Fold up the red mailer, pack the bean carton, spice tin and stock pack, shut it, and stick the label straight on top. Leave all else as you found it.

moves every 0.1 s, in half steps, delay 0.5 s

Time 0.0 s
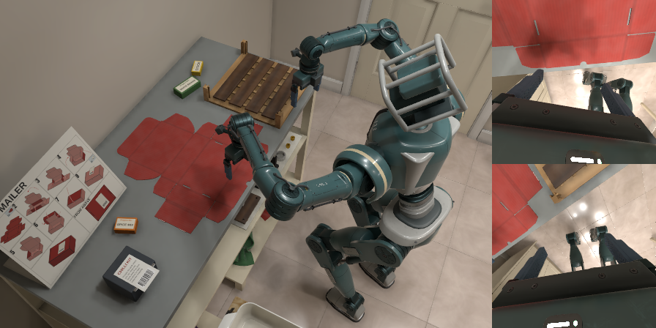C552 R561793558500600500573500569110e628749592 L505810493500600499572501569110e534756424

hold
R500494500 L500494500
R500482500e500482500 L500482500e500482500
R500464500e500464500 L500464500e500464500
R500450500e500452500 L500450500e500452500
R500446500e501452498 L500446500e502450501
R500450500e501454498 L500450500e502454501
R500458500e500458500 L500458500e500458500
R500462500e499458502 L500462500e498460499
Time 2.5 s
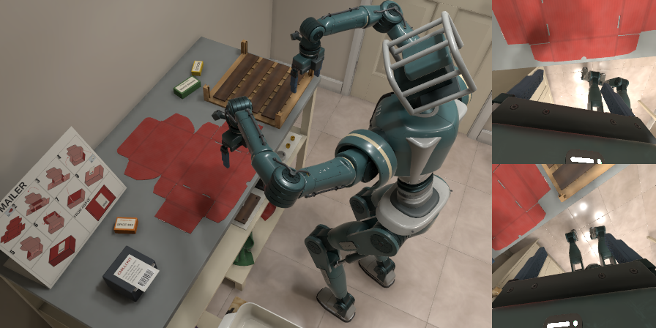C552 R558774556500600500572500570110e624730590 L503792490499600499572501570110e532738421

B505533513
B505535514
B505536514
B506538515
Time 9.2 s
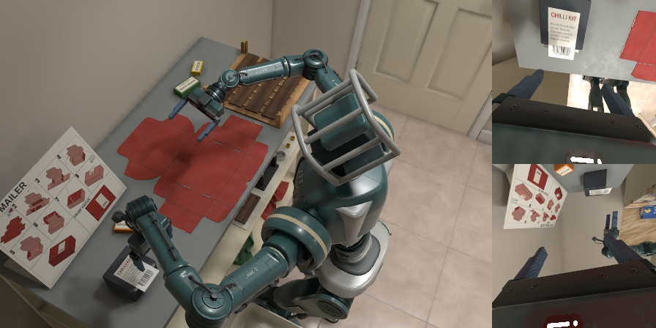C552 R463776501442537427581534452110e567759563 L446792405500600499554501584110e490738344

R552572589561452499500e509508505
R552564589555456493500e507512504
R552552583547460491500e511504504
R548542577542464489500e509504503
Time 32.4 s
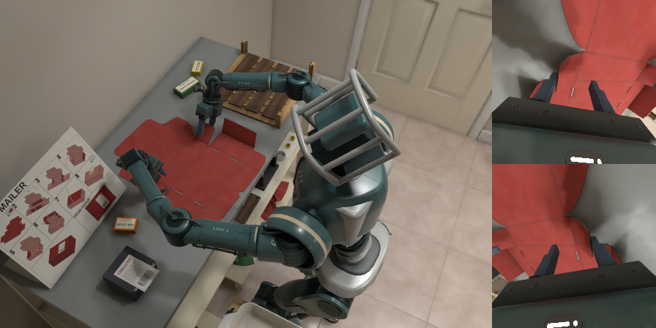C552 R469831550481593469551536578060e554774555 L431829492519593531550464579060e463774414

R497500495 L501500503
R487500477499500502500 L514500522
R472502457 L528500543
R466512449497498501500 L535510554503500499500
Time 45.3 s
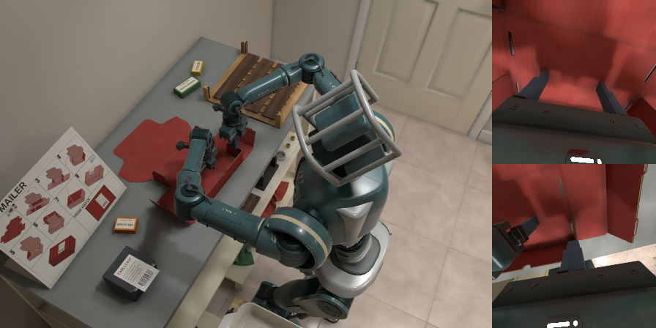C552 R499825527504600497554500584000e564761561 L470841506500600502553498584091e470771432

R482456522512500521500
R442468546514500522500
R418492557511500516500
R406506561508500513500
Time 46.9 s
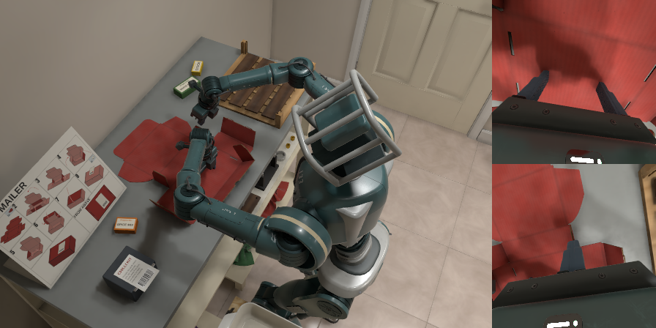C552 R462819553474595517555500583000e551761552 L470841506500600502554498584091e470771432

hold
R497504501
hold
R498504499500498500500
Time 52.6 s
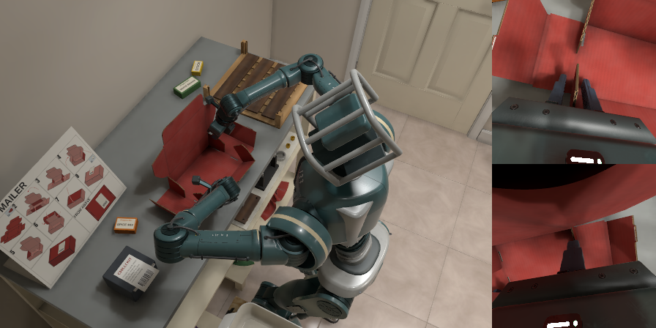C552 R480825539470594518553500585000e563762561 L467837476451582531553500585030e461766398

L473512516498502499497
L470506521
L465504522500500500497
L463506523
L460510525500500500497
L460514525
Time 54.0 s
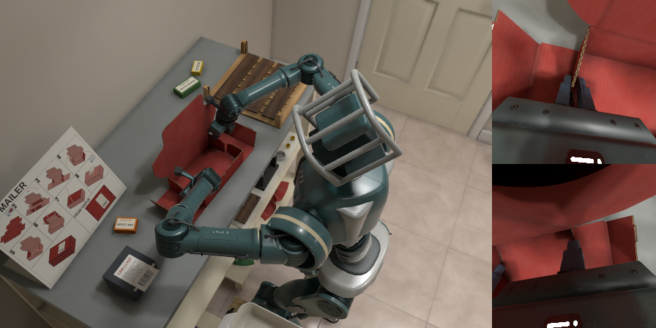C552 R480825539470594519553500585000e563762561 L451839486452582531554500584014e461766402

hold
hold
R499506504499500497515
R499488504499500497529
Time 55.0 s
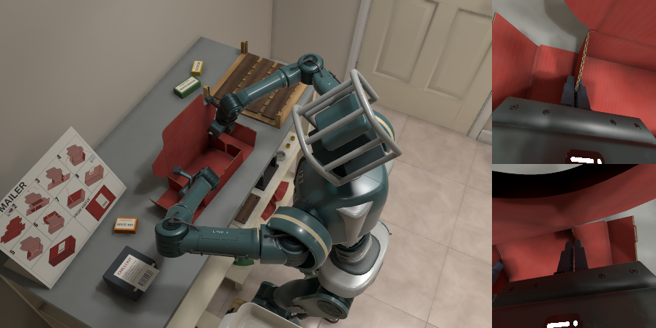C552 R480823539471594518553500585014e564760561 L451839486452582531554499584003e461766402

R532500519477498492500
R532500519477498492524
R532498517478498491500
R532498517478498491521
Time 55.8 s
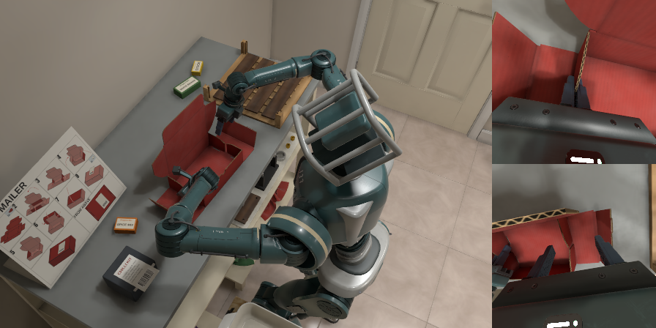C552 R490817545478597495551516584085e576761566 L451839486452582531554499584003e461766402

R492554485
R484546478
R485530482
R492512493500500500500
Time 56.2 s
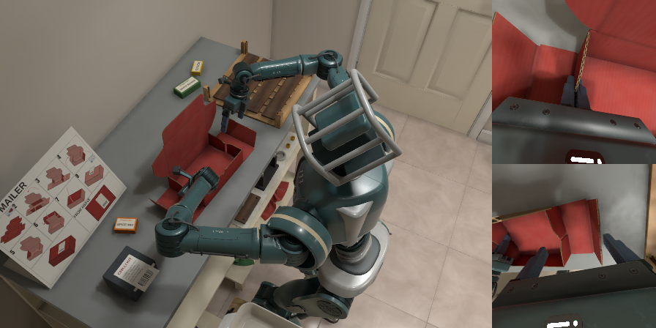C552 R497817548484596479551527582110e581764568 L451839486452582531554499584003e461766402

R497502501
hold
R497504501
R496516499
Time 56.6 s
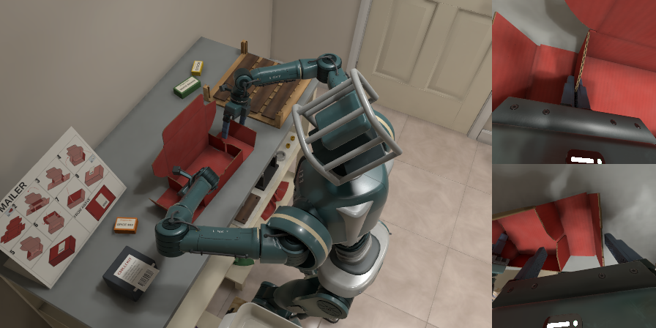C552 R496827544484595474551531580110e579768568 L451839486452582531554499584003e461766402

R497530497
R496538494501500498500
R495538496
R495536496503502499500
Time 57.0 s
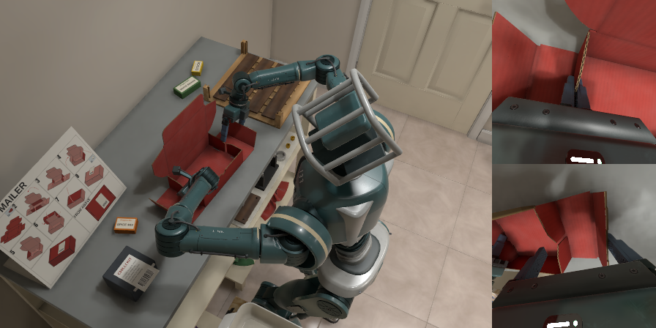C552 R495827544483595474551531580110e579768568 L451839486452582531554499584003e461766402

R496534494
R491522489
R490510486
R491494489
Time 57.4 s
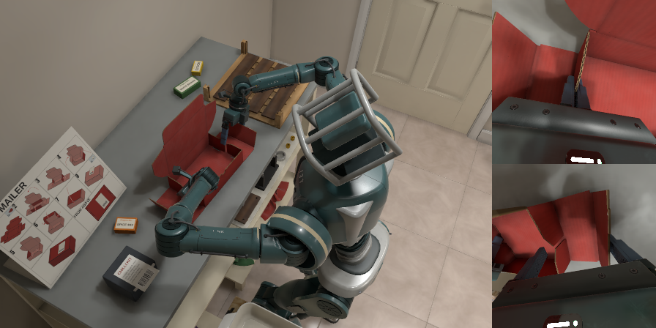C552 R495833543484595474551530580110e577771567 L451839486452582531554499584003e461766402

R494482494497500501500
R494472494495500503500
R492466491492498504500
R490460486492498504500
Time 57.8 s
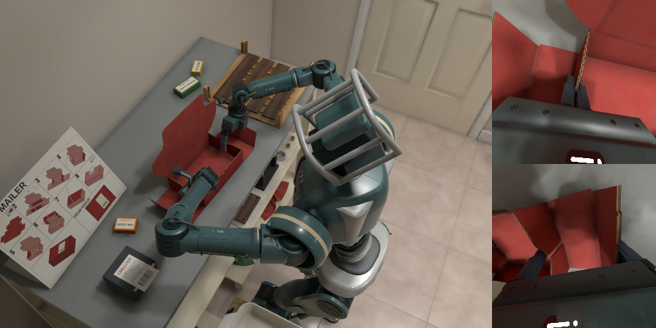C552 R494838541484596476552529580110e576773566 L451839486452582531554499584003e461766402

R487456483492500506500
R482454477489500507500
R484460478489500507500e500486500 Le498510506
R497482497492500506500
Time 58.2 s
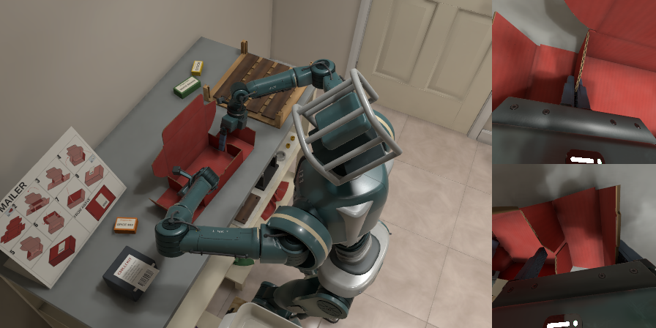C552 R493834540483595474552531580110e576771567 L451839486452582532554499584003e461766402

R510510520492500504500
R516534528
R511546523495500503500
R506550515
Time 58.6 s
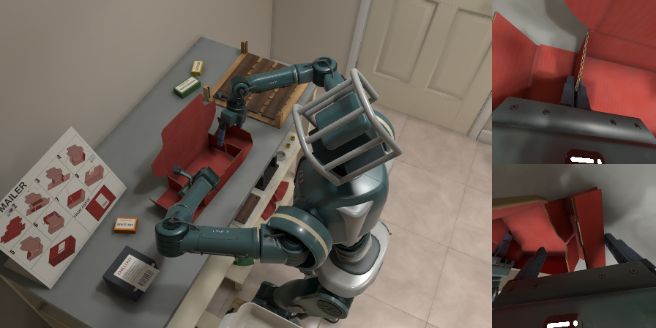C552 R492826538480593469551536578110e576769567 L451838486452582531554499584003e461766402

R503548511
R494530498
R487506483499500502500
R484480480495500503500
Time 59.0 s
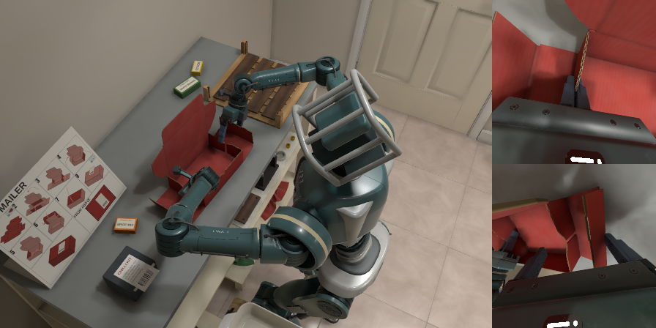C552 R494828541478591466550541577110e580771568 L451838486452582531554499584003e461766402

R487466483492500506500
R488458485489500507500
R487458483487500506500
R482458477487500508500
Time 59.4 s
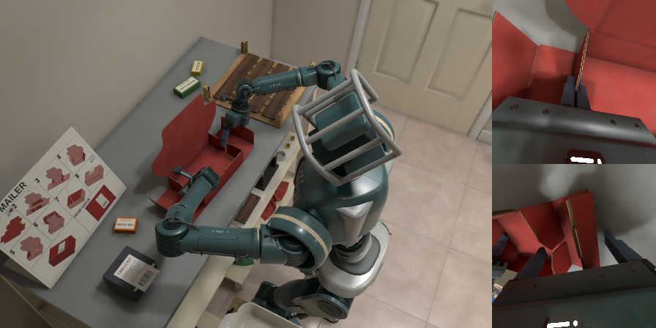C552 R494836541477591465549542576110e580774568 L451838486452582531554499584003e461766402

R481460475486500510500
R479462470484500511500
R475466466481500513500e498502499
R474474464482498511500e492504497
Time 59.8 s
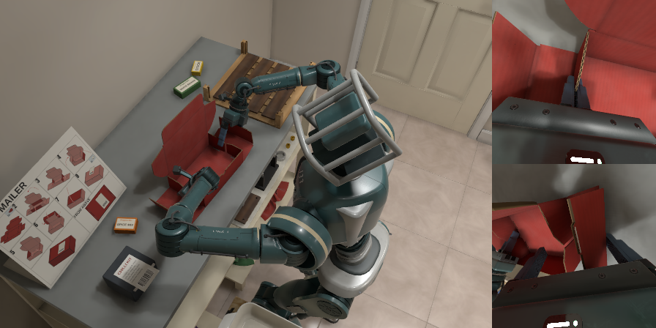C552 R492829538474588460548548573110e581773568 L451838486452582532554499584003e461766402

R474482464484498509500e489508496
R482492477
hold
hold
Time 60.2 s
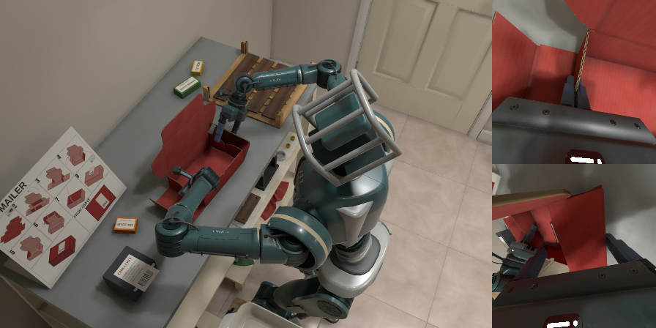C552 R488820532468581451544559568110e580773568 L451838486452582532554499584003e461766402

hold
R500508506498500499486
R501514509498500499471
R504516512
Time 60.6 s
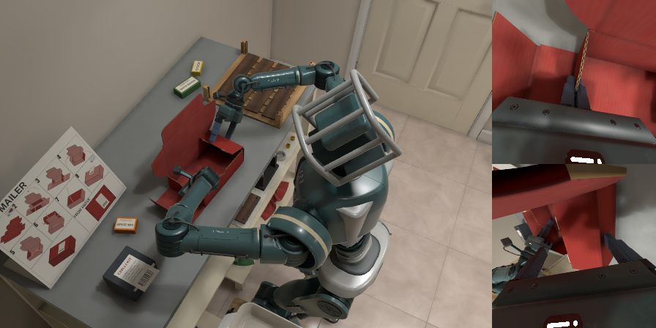C552 R485817526464575444540566563110e579774567 L451838486452582532554499584003e461766402

R503514511502500501472
R503516509508500496500
R501518504515500488483
R498520499528500480500
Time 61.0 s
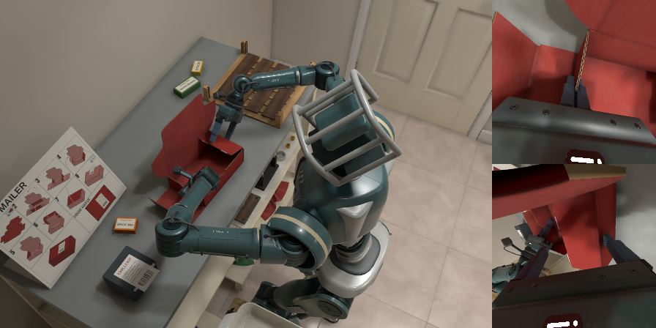C552 R485818527464574444540567563097e579775567 L451838486452582532554499584003e461766402

R497522495540500473496
R497524497546500469500
R496524499547500467500
R497524501549500468500
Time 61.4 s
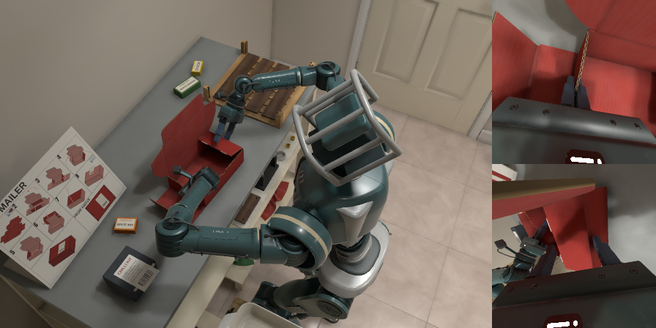C552 R486821530467579448543562566062e579774567 L451838486452582532554499584003e461766402

R497522501546500469500e428462457
R497514501530500480500e453476470
R497506503511500491497e482486485
Le500506506
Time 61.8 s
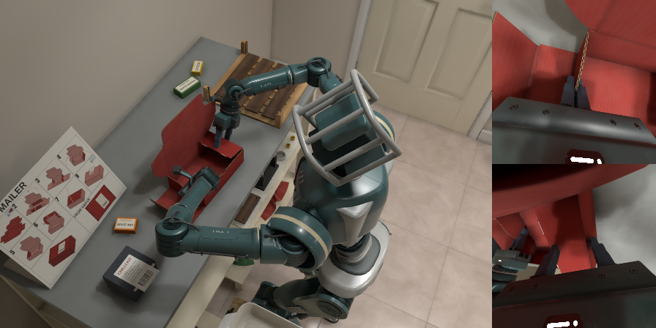C552 R486825529484596475552529580058e567766563 L451838486452582531554499584003e461766402

R497502501500500500500
hold
hold
hold
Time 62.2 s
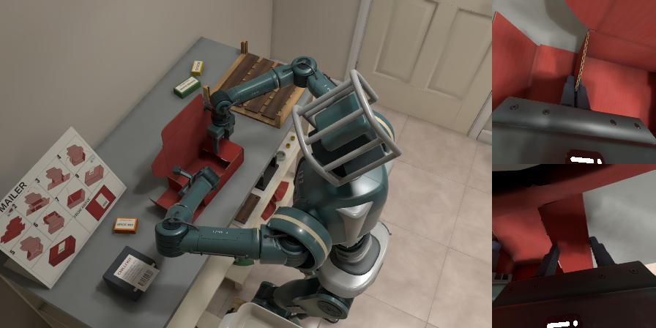C552 R486827529498600497554503584056e557761557 L451838486452582531554499584003e461766402

R497514501507500504500
R496526505515500507495
R496532507517500512500
R494530511518500515487
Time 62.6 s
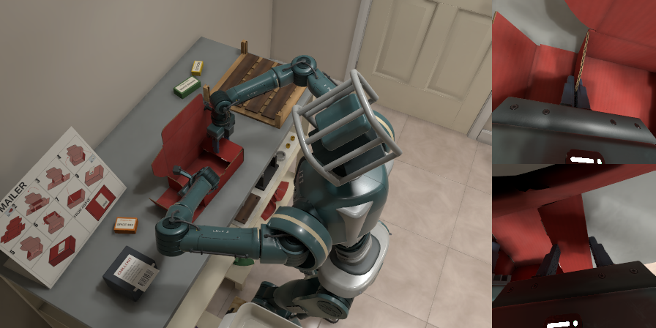C552 R486827529498600497554503584055e557760557 L451838486452582531554499584003e461765402

R497530516521500520500
R496526518524500523477
R497522520525498525500
R499514521525498525471
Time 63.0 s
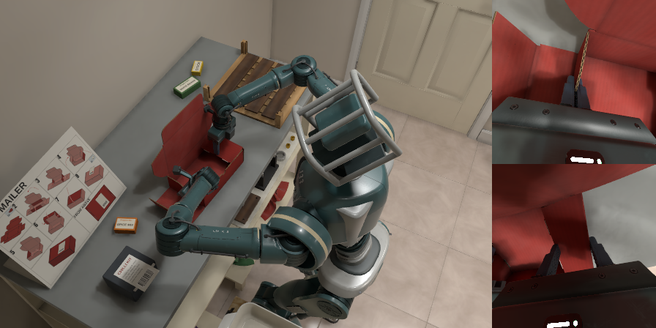C552 R486831530493600506554499584056e557760557 L451838486452582531554499584003e461765402

R501506522527498528500
R502500526524498529477
R501500517513500519500
R501506511506502508500
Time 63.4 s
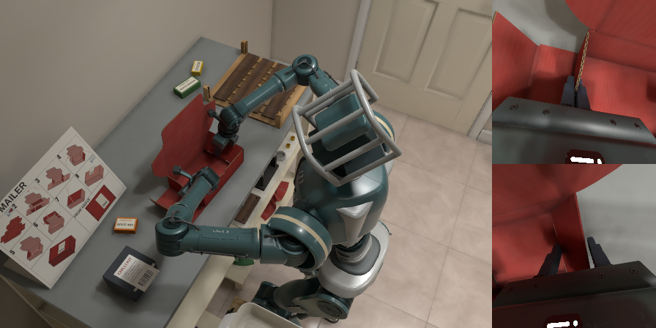C552 R485836533477595521554494584042e559760558 L451838486452582531554499584003e461765402

R501512509
R499520508
R500528506
R502534507
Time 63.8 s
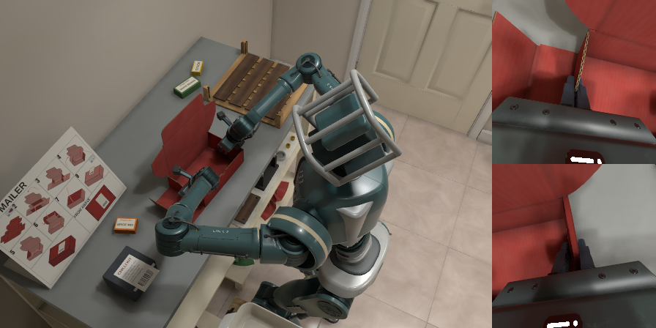C552 R486836536459585532553494584014e564761561 L451838486452582532554499584003e461765402

R503530505
hold
hold
R501522504501500496500
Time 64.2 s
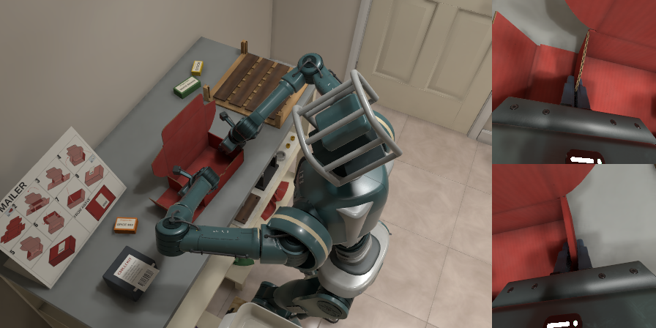C552 R486837536457584533554495584013e564762561 L451838486452582532554499584003e461765402

hold
R500520506
R500518506 L496520499499500502511
R499510504 L496518499
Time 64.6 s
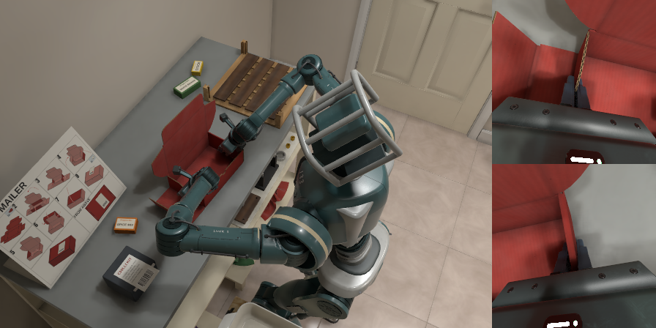C552 R486838536458584533554494584013e563763561 L451838486452582532554499584003e461765402

R497500501 L497514497499500502523
R497498501 L499506496
L503494492499500502519
L510480489
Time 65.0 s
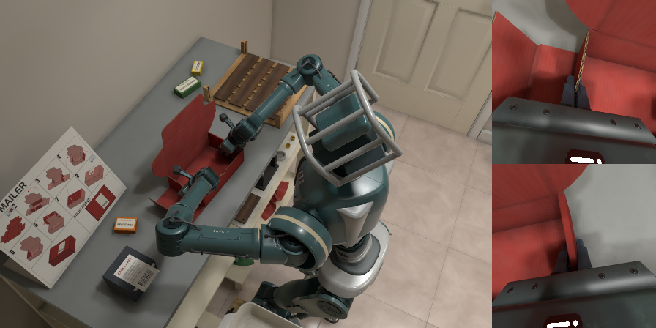C552 R486838536458585533554494584012e563763561 L451839486452582531554499584005e461765402

L517462487498500499514
R500508500 L524446485493500489500
R499516502 L528438480487500481512
R500516500 L523436476485500474500
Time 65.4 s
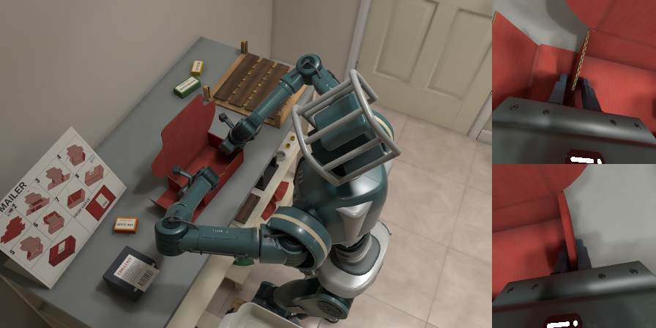C552 R486838536459585533554494584012e563762561 L451838486452583530554500584037e461765402

L515442473485502470517
L496458473491504465500
L477474473496504461519
L465486473499504460500
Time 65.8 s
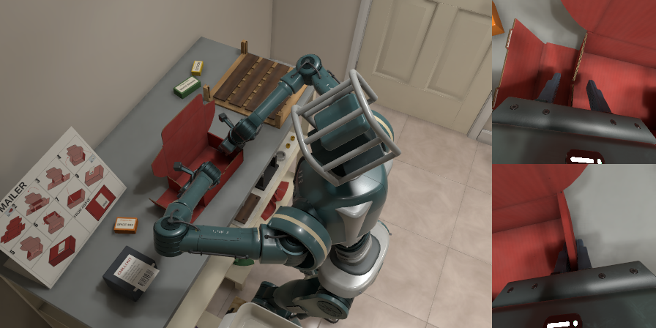C552 R485838536458585533554494584012e563763561 L456828482458587527554500584060e462758399

L461492472501504460518
L460494474501504460500
L463500477503504461512
L478520489505502472500
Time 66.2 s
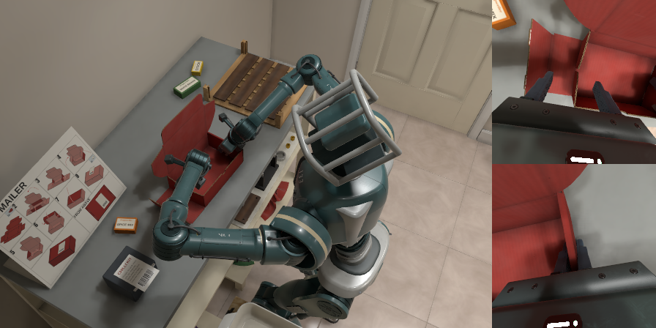C552 R485838536458585533554494584012e563763561 L457819477477595522555494583081e462754394

L494544500506502483500
L508552515
L511546523501500498500
L509528518
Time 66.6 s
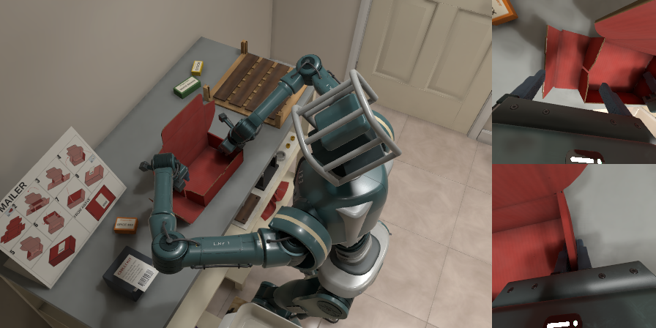C552 R485838536459585533554494584012e563763561 L448816471509597524553475581110e462759386

hold
hold
hold
hold
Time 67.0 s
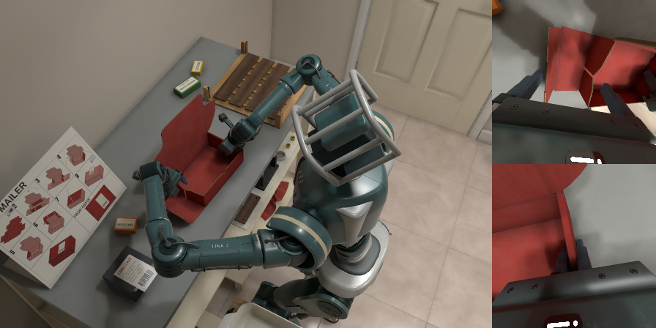C552 R485838536459585533554494584012e563763561 L449825473516595526552469580110e462764388

L501520504
L502540507
L503552509497500501500e497512516
L503548509
L506530515
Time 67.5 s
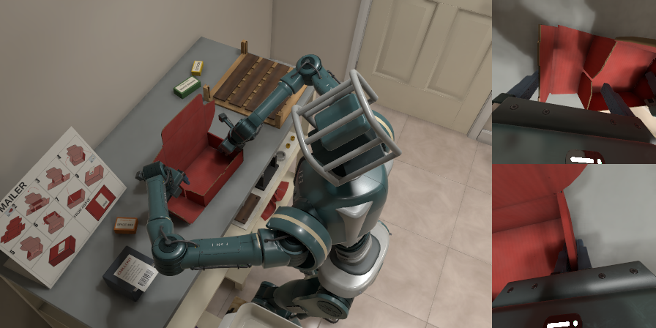C552 R485838536459585533554494584012e563763561 L449827474516595526551469580110e462765389

L508512513
L504492512
L502480507503500499500
L503470509505500497500
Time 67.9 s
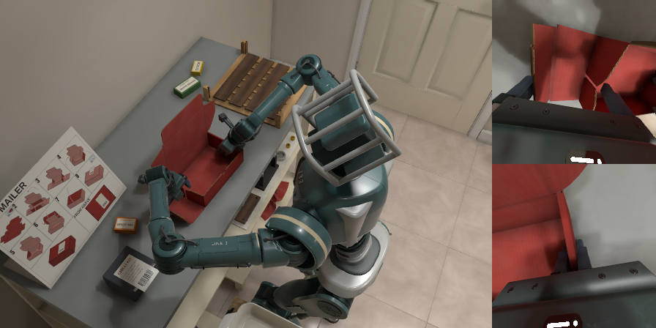C552 R485838536459585533554494584012e563763561 L450835475515595525552470580110e461767392

L505466510506500496500
L508462515506500496500
L511458518508500494500
L515456524511500493500
